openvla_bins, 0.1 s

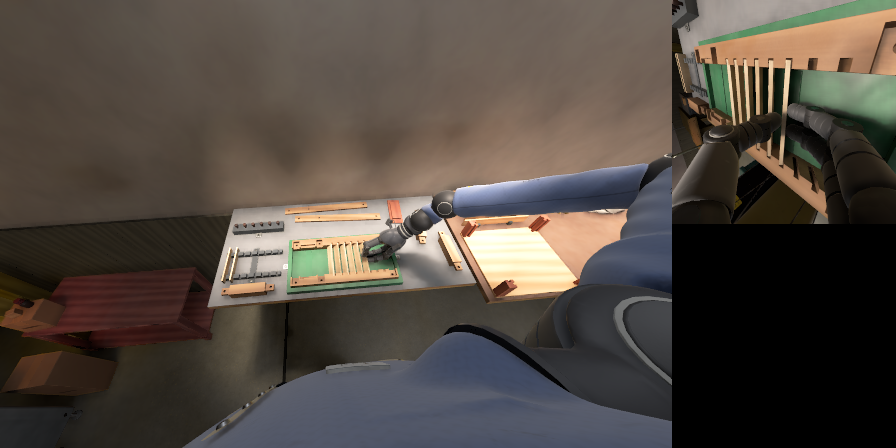R 131 126 919, -63 53 57, 77 34 53, 6, tips 0 -15 176, 15 14 178, -15 14 178. Base. Head -15 50. Camera 836, 0 -63 -77

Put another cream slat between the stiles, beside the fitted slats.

130 126 127 128 128 128 16 128 128 128 128 128 128 128 128 128 128 128 128 128 128
